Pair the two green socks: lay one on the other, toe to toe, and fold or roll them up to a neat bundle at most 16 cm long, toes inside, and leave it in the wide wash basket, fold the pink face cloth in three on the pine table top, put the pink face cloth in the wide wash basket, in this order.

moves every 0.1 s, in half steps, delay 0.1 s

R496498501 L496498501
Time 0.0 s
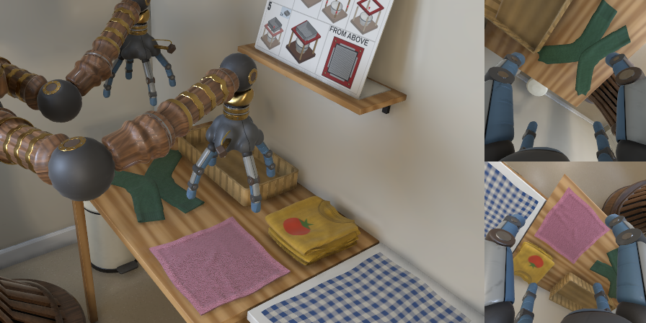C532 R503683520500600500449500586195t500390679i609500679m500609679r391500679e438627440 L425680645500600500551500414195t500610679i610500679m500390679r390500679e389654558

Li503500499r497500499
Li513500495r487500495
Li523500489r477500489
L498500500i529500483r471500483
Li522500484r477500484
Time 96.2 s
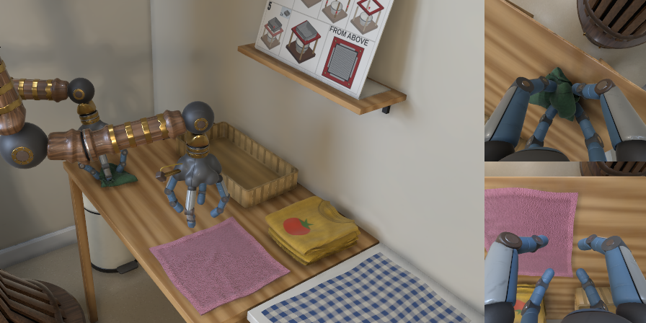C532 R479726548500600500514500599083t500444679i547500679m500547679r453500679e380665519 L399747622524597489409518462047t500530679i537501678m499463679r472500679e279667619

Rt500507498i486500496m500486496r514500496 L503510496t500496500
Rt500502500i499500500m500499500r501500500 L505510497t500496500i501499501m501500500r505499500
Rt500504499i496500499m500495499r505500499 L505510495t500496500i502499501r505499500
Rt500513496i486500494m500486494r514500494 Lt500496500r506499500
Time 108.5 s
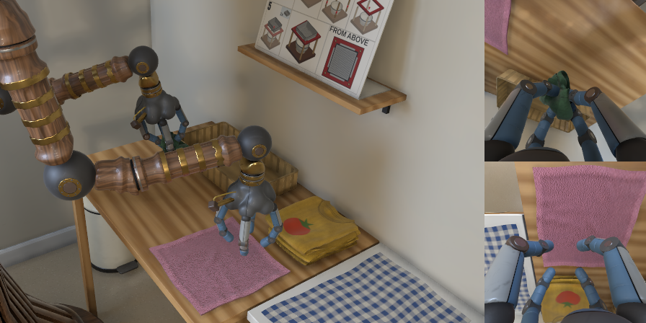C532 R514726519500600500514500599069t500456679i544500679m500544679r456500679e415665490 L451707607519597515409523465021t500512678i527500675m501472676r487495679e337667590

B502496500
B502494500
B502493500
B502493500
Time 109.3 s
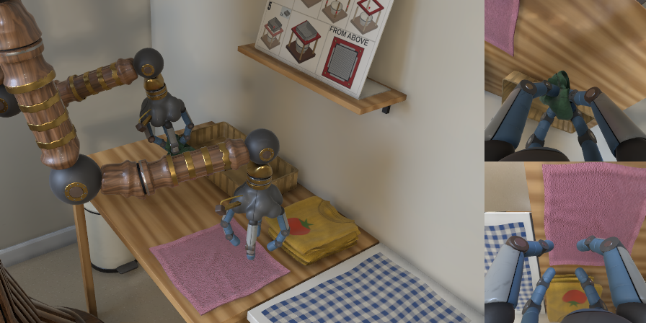C532 R519726515500600500514500599069t500456679i544500679m500544679r456500679e419665486 L456707603519597515409523465021t500512678i527500675m501472676r487495679e342667586

Lr524505485 B504490500
B504490500
B503490500
B503491500
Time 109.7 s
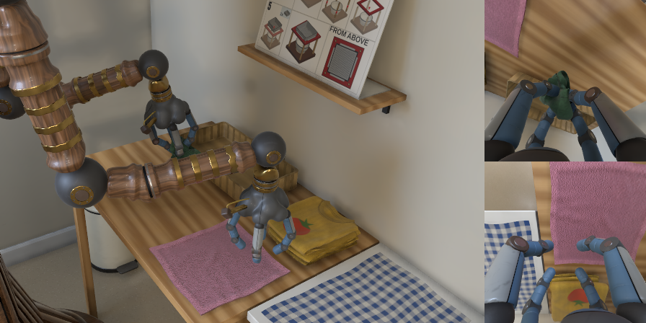C532 R523726512500600500514500599069t500456679i544500679m500544679r456500679e423665483 L459707600519597515409523465021t500512678i527500675m501472676r487495679e345667583

B503491500
B503491500
B503492500
B503493500
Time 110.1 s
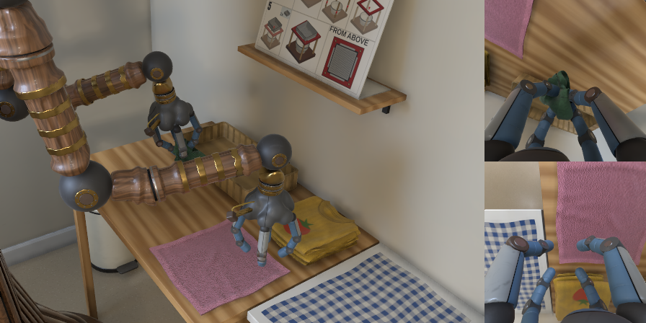C532 R526726510500600500514500599069t500456679i544500679m500544679r456500679e426665481 L462707597519597515409523465021t500512678i527500675m501472676r487495679e348667580

B502494500
B502495500
B502496500
B501497500
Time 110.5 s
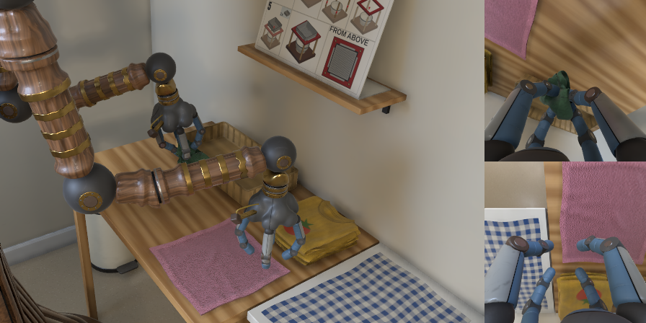C532 R528726508500600500514500599069t500456679i544500679m500544679r456500679e428665479 L465707596519597515409523465021t500512678i527500675m501472676r487495679e351667579

hold
B500499500
B501498500
B501496500
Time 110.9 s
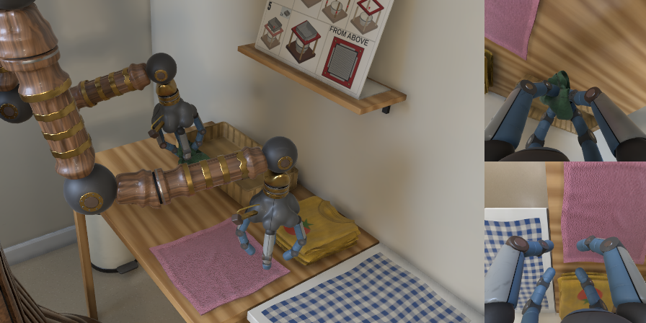C532 R528726507500600500514500599069t500456679i544500679m500544679r456500679e429665478 L465707595519597515409523465021t500512678i527500675m501472676r487495679e351667578

hold
hold
hold
hold
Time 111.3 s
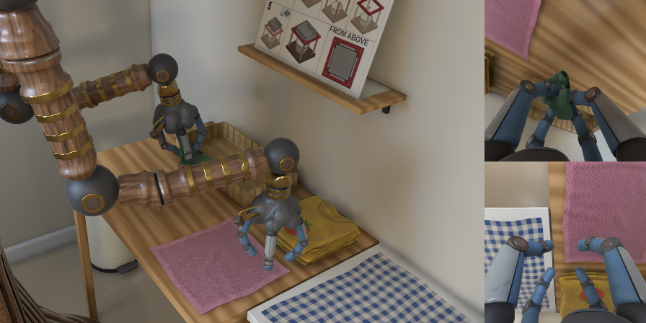C532 R529726507500600500514500599069t500456679i544500679m500544679r456500679e430665477 L466707594519597515409523465021t500512678i527500675m501472676r487495679e352667577

hold
hold
hold
hold
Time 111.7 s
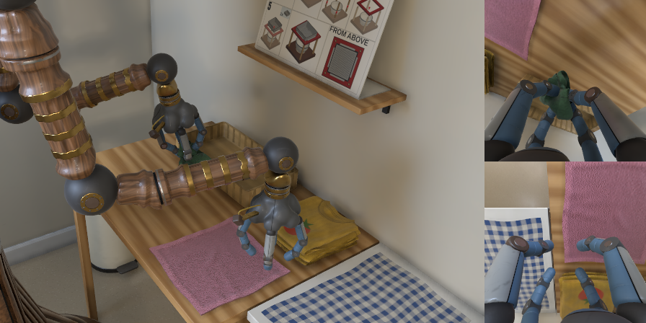C532 R529726507500600500514500599069t500456679i544500679m500544679r456500679e429665477 L466707594519597515409523465021t500512678i527500675m501472676r487495679e352667577

hold
hold
hold
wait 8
L503498519502504500500
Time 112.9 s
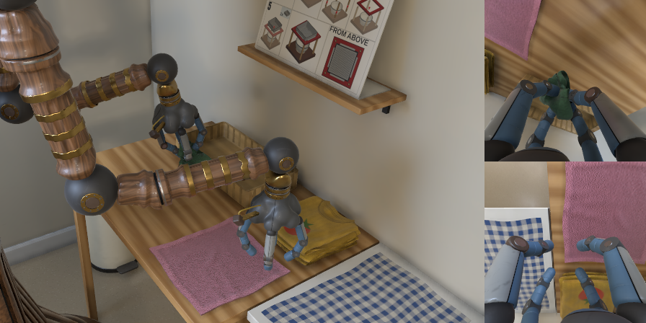C532 R529726507500600500514500599069t500456679i544500679m500544679r456500679e430665477 L466707594519597515409523465021t500512678i527500675m501472676r487495679e352667577

L511496539502510500500
L521494563504516501500
L527492583506520501500
L530492591506522503500t500485491i486501493m499517492r526505483
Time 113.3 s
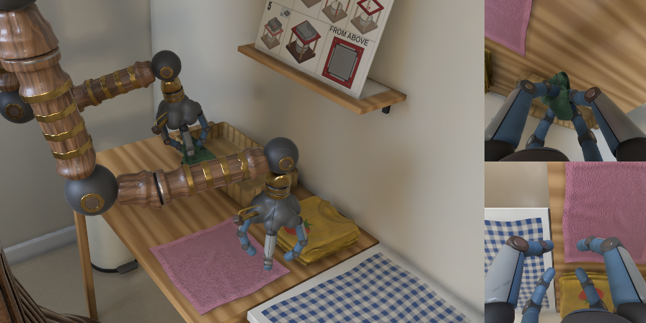C532 R529726507500600500514500599069t500456679i544500679m500544679r456500679e430665477 L469707602519597516407523472021t500512678i527499675m501472676r487495679e355667578

L531490593506522501500t500482488i482501490m499521489r531505479
L531490595506524501500t500479486i478501487m500525486r535505475
L529492595508524501500t500476484i474501485m500528483r538505471
L529492595508524501500t500474481i471501482m500532480r542505467
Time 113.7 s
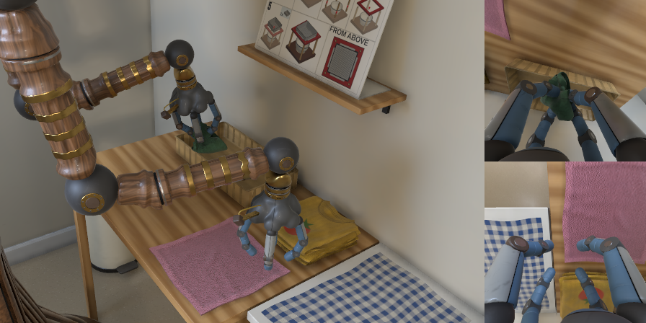C532 R529726507500600500514500599069t500456679i544500679m500544679r456500679e429665477 L475706620520597516403522486020t500512678i526499675m500472676r487495679e366666582

L531496593508524501500t500471479i469502479m500535477r545505463
L530514587506520501500
L529536573506516501500i470502480
L525556552504510499500
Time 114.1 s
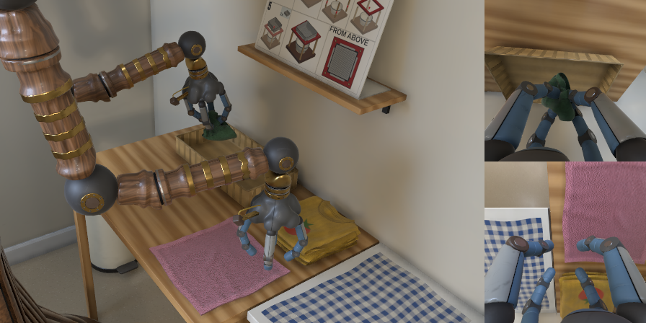C532 R529726507500600500514500599069t500456679i544500679m500544679r456500679e429665477 L483706643520596517402519507017t500512678i523498674m500474675r487496679e377662587

L518568534
L509574526
L502572523
L494562521
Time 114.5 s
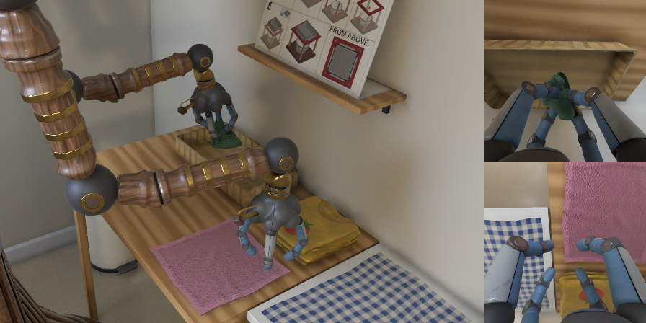C532 R529726507500600500514500599069t500456679i544500679m500544679r456500679e429665477 L488720653521596517402519511017t500512678i523497674m499474675r487496679e381661591

L490550522
L483544525
L478540528
L476540530
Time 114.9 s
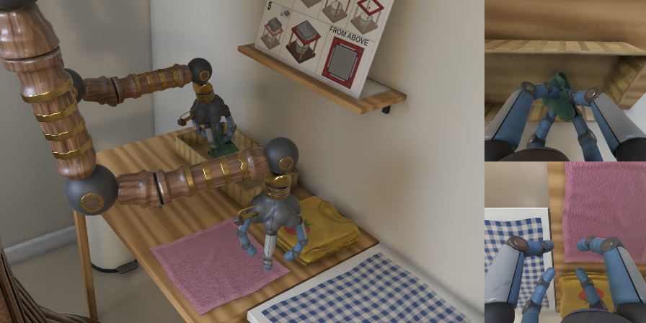C532 R529726507500600500514500599069t500456679i544500679m500544679r456500679e429665477 L486733658521596518403519511017t500512678i523497674m499474675r487496679e381660592

L476538528
L479532525
L482526521500500500500
L490514512
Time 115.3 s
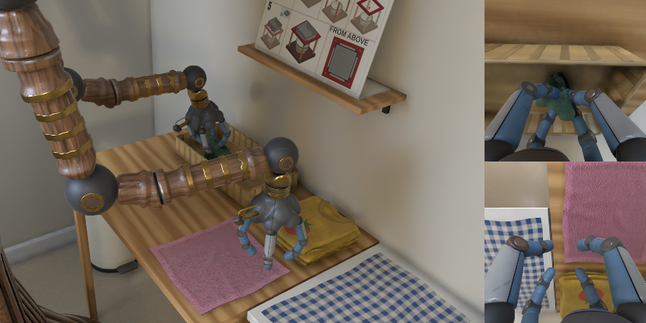C532 R529726507500600500514500599069t500456679i544500679m500544679r456500679e429665477 L482741664521596518403520511017t500512678i523497674m499474675r487496679e380660594

hold
hold
L496500499
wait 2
L497498506m501533478
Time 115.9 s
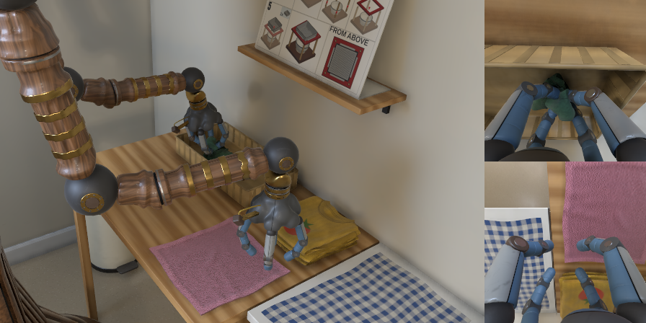C532 R529726507500600500514500599069t500456679i544500679m500544679r456500679e429665477 L481743666521596517403519511017t500512678i523497673m499474675r487496679e380660594

R498500500 L494494509t500483487i480503488m501524485r532504475
R496502501 L494494511t500509497i501503499m501502497r500504493
L494494509t500528501i518503505m501484503r473504499
R496500501 L494494509t500525501i521501505m501480504r468502500
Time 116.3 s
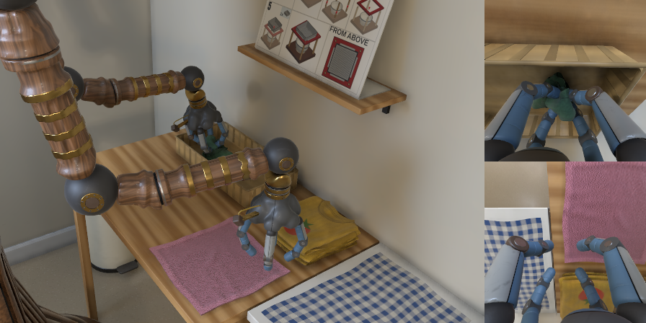C532 R529726507500600500514500599069t500456679i544500679m500544679r456500679e429665477 L480742667521596517403519511021t500515677i524499674m499474675r486498678e380660595

R498500500 L492494509t500527502i520500505m501480505r467501502
R498502500 L494494509t500511501i512500502m500491502r486500501
R498502500 L494492509t500503501i507500501m500499501r497500501
R496502501 L493478505r503500500
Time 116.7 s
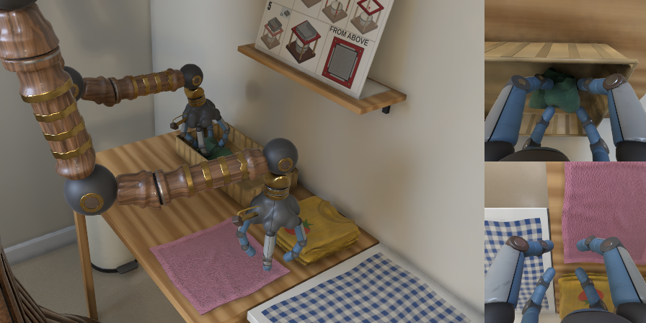C532 R529727507500600500514500599069t500456679i544500679m500544679r456500679e429665477 L479741670521596517403519511073t500547679i546500679m500454679r453500678e380660596

R496504501 L490460500t500498500i499500500m500502500
L486434497i496500499
R496502499 L485416493r501500500
R496504499 L491420470
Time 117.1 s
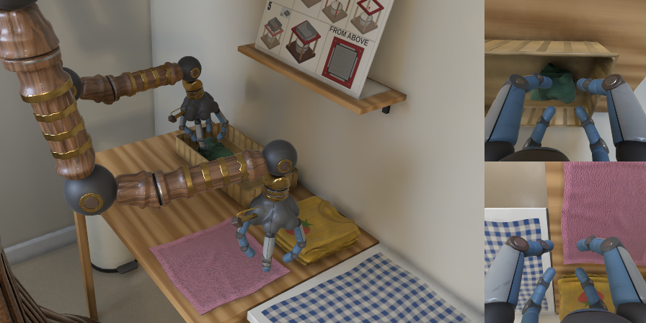C532 R528728507500600500514500599069t500456679i544500679m500544679r456500679e429665477 L477733670521596518403520511069t500545679i547500679m500456679r455500678e378661595

R496504501 L497438440
R498504502 L505464418
R498504500500502500500 L510488404
R498502500 L514500397
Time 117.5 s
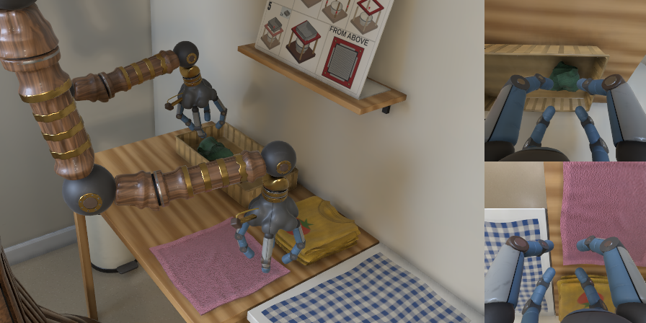C532 R528729508500600500514500599069t500456679i544500679m500544679r456500679e428665477 L477719659521596518403520511069t500545679i545500679m500456679r456500678e374663590

R498502502 L514502397
R496502501 L513502399
R496502499 L511502398
R498502500 L511502398
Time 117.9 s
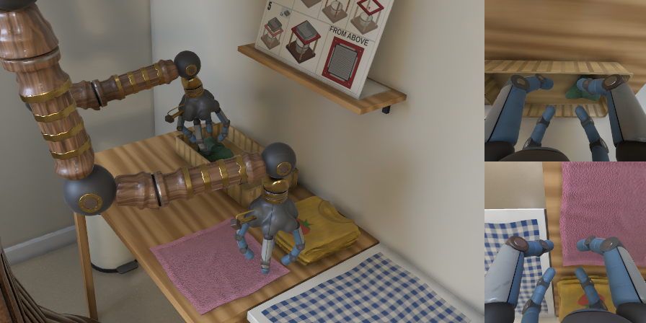C532 R528730508499600500515500599069t500456679i544500679m500544679r456500679e428665478 L480720637521596518403519511069t500545679i545500679m500456679r456500678e369665585

L511502398
R498500502 L513500399
R496500501 L513500401
L511502400
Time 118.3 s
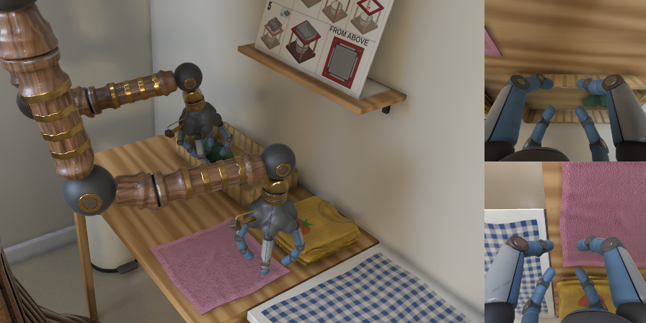C532 R528731508499600500515500599069t500456679i544500679m500544679r456500679e428665478 L483720614521596518403519511069t500545679i545500679m500456679r456500678e366665581

L511506400
R498500500 L510512402495502507500
L510518402490504512500
L512522405485504515500
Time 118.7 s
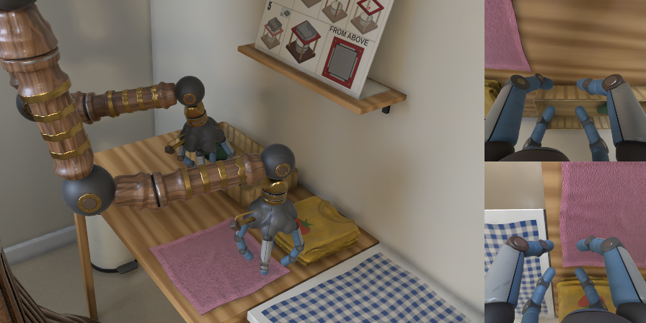C532 R528731508500600500515500599069t500456679i544500679m500544679r456500679e428665477 L485722593519597517402517511069t500545679i545500679m500456679r456500678e368665578

L510526406484504517500
R498496502 L507526410484506517500e554484482
L506524416485506515500
L504518436488504512500
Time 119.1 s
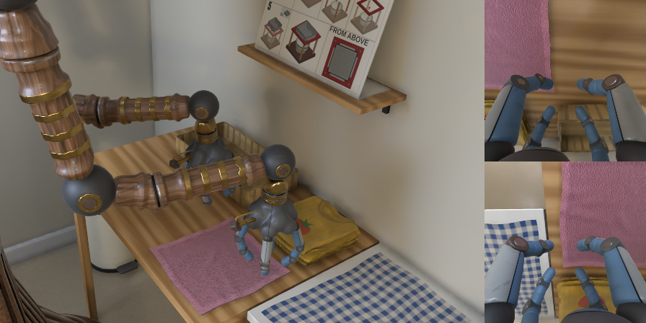C532 R528731508499600500515500599069t500456679i544500679m500544679r456500679e428665478 L488728571507600507401506513069t500545679i545500679m500456679r456500678e378662575

L504512460492502509500
L500506480495502505500
hold
hold
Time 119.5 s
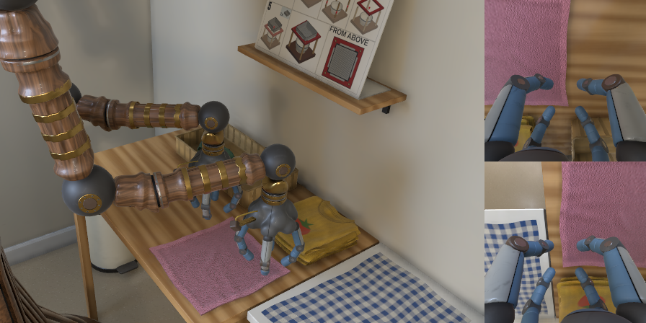C532 R528731508499600500515500599069t500456679i544500679m500544679r456500679e428665478 L489731561500600501401500515069t500545679i545500679m500456679r456500678e385660573

hold
hold
hold
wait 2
Re500500508
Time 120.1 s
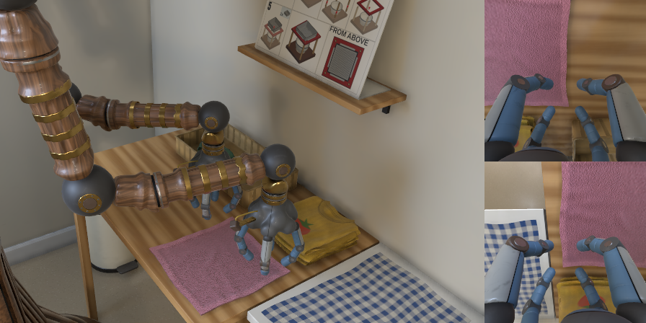C532 R528731508499600500515500599069t500456679i544500679m500544679r456500679e428665478 L489731561500600500401500515069t500545679i545500679m500456679r456500678e385660573

hold
hold
Re500498508
L498498500
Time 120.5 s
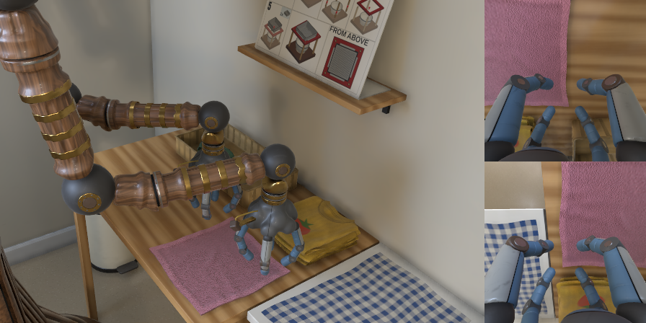C532 R528731508500600500515500599069t500456679i544500679m500544679r456500679e428666478 L489731561500600500401500515069t500545679i545500679m500456679r456500678e385660573

R495508503t500505500i495500500m500496500r504500500 L498506500t500495500i496500501m500506500r503500501
R496526501t500506500i494500500m500495500r505500500 L500526500r504500501
R495546503500502498500t500506500i494500500r505500500 L502546498t500495500i495500500m500506500r505500500
R495558503t500506500i494500500m500495500r505500500 L502558498t500495500i494500500m500506500r506500500
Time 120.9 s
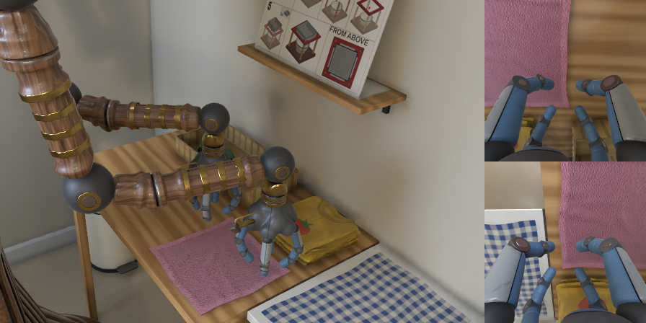C532 R527734508499600500515500599062t500460679i541500679m500542679r459500679e427665479 L489734561500600500401500515061t500541679i543500679m500460679r458500679e385660573

R495556503t500506500i494500500m500495500r505500500 L502556498500502500500t500495500i494500500m500506500r506500500
R495544503t500506500i494500500m500495500r505500500 L502546500t500495500i494500500m500506500r506500500
R498532502t500506500i494500500m500495500r505500500 L500532500t500495500i494500500m500506500r506500500
R498518502t500506500i494500500m500495500r505500500 L496518501498500498500t500495500i494500500m500506500r506500500
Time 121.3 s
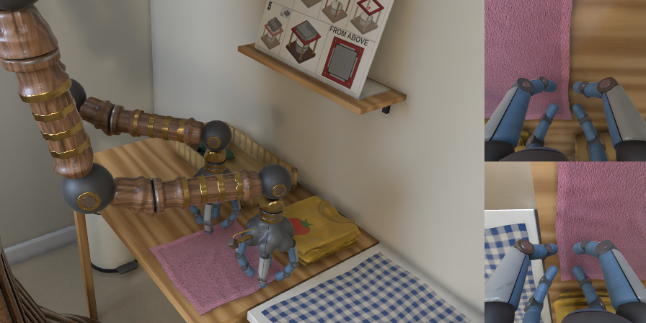C532 R527746509500600500516500599049t500467679i534500679m500536679r464500679e427665479 L490746560499600500401499516048t500535679i536500679m500466679r465500679e388659572

R496508501t500506499i494500499m500495500r505500500 L496508499t500495500i494500500m500507500r506500500
R496504501t500506500i494500500m500495500r505500500 L498504500t500495500i494500500m500507500r506500500
R495504503t500505500i494500500m500495500r505500500 L498504498t500495499i493500499m500507499r506500499
R495504503t500505500i495500500m500495500r505500500 L498504498t500495500i493500499m500507499r506500499
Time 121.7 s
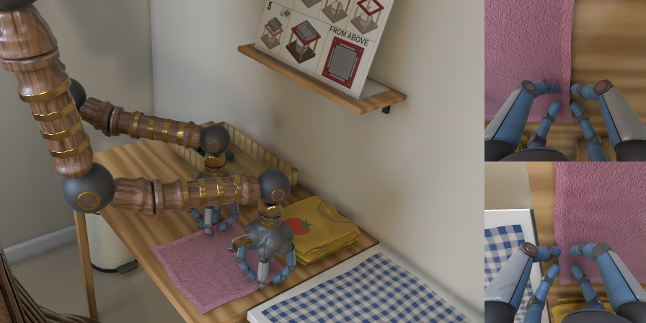C532 R527748509500600500516500599036t500475679i527500679m500531679r470500679e427665480 L491748560500600499401500516035t500528679i530500680m500473680r472500679e388658573

R495504503t500506500i494501500m500495500r505500500 L498504498t500495500i493500499m500506499r506500499
R495504503t500505500i495501500m500495500r506500500 L500504498t500496500i494500500m500506500r505500500
R493504503t500505500i495501500m500495500r506500500 L498502498t500495500i495500500m500505500r505500500
R493504503t500506500i495500500m500495500r506500500 L498502498t500495500i495500500m500505500r505500500
